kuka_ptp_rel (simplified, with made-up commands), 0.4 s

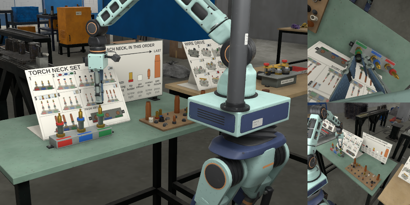R joints -30 41 -5 88 4 52 -21, 527 251 165, 0 0 -100, -71 70 0, 19. Torso joints 430. Base. Camera -822 1045 586, 75 -60 -28, -62 -78 0

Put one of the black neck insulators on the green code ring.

PTP_REL {A1 0.15, A2 1.79, A3 0.23, A4 0.52, A5 0.08, A6 -2.32, A7 -0.05}
GRIP(0.0)
